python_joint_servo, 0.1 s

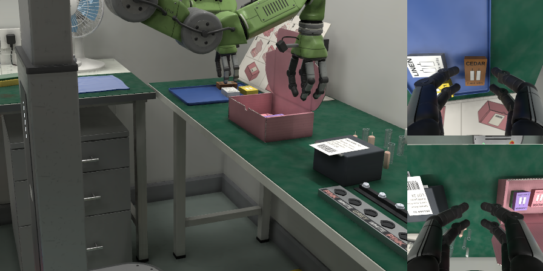R joints 2 -12 63 62 60 -147 -33, 496 -209 912, 0 0 -100, -2 100 0, 21, tips 19 -19 147, 18 18 146, -18 18 147, -18 -18 146. L joints 27 21 39 25 28 -93 -96, 578 451 802, 11 6 -99, 12 99 7, 58, tips 19 37 146, 18 -37 146, -18 -37 146, -18 37 146. Torso joints 737. Base. Camera -285 -1436 1281, 36 88 -32, 93 -37 2
right.servo_j([0.030, -0.209, 1.098, 1.074, 1.043, -2.571, -0.577])
right.gripper.move(0.021)
right.move_thumb(0.019, -0.019, 0.147)
right.move_index(0.018, 0.018, 0.146)
right.move_middle(-0.018, 0.018, 0.147)
right.move_ring(-0.018, -0.018, 0.146)
left.servo_j([0.472, 0.370, 0.677, 0.445, 0.489, -1.630, -1.684])
left.gripper.move(0.058)
left.move_thumb(0.019, 0.037, 0.146)
left.move_index(0.018, -0.037, 0.146)
left.move_middle(-0.018, -0.037, 0.146)
left.move_ring(-0.018, 0.037, 0.146)
torso.move(0.737)
base.move(0.000, 0.000, 0.000)

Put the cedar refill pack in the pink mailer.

right.move_thumb(0.019, -0.018, 0.147)
right.move_index(0.018, 0.019, 0.146)
right.move_middle(-0.018, 0.019, 0.147)
right.move_ring(-0.018, -0.019, 0.146)
left.servo_j([0.470, 0.381, 0.612, 0.447, 0.449, -1.540, -1.709])
left.gripper.move(0.052)
left.move_thumb(0.019, 0.033, 0.146)
left.move_index(0.018, -0.032, 0.146)
left.move_middle(-0.018, -0.032, 0.146)
left.move_ring(-0.018, 0.032, 0.146)
